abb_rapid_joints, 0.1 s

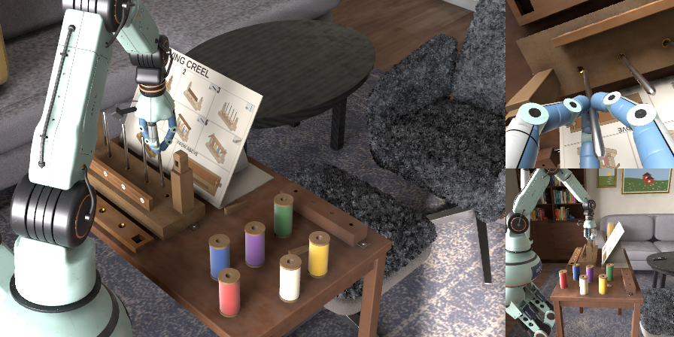R joints -33 23 108 -7 42 -5, 378 254 178, 0 0 -100, 73 68 0, 3, tips 0 -8 146, 9 5 148, -8 5 148. Torso joints 268. Base. Camera -518 -1058 1229, 55 60 -58, 74 -68 0
MoveAbsJ [-33.2,22.7,108.1,-7.0,42.5,-4.8], vmax, fine, tool0;
g_MoveTo 2.8;
Set_thumb [0.0,-7.9,145.5];
Set_index [9.4,4.6,148.3];
Set_middle [-8.3,5.2,147.5];
Set_torso [268.2];
Set_base [0.0,0.0,0.0];

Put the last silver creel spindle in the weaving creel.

MoveAbsJ [-33.1,23.1,108.7,-7.0,41.4,-5.0], vmax, fine, tool0;
g_MoveTo 0.0;
Set_thumb [0.0,-4.8,143.4];
Set_index [-3.5,1.3,141.9];
Set_middle [5.7,0.5,139.9];
Set_base [-0.1,-0.1,0.0];
